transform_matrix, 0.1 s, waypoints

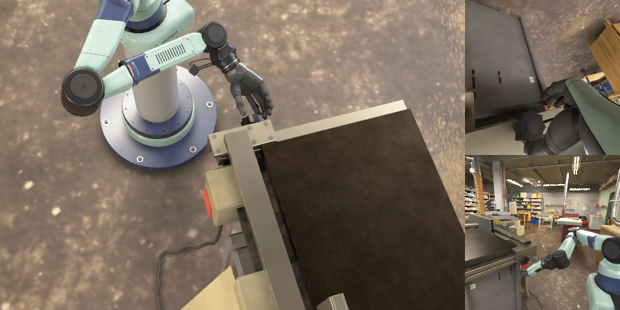R 17 475 807, 46 89 0, -58 30 -75, 74, tips 15 2 125, 21 91 126, 4 91 125, -12 92 122, -28 91 109. Camera 608 890 2295, -29 -23 -93, -72 69 6
matrix: 0.670 -0.582 0.460 0.017 -0.345 0.305 0.888 0.475 -0.657 -0.754 0.003 0.807; gripper: 0.074; thumb: 0.015 0.002 0.125; index: 0.021 0.091 0.126; middle: 0.004 0.091 0.125; ring: -0.012 0.092 0.122; little: -0.028 0.091 0.109

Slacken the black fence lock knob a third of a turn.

matrix: 0.671 -0.583 0.459 0.023 -0.344 0.304 0.888 0.485 -0.657 -0.754 0.003 0.811; gripper: 0.071; thumb: 0.015 0.003 0.125; index: 0.021 0.090 0.126; middle: 0.004 0.089 0.125; ring: -0.013 0.091 0.122; little: -0.027 0.089 0.110
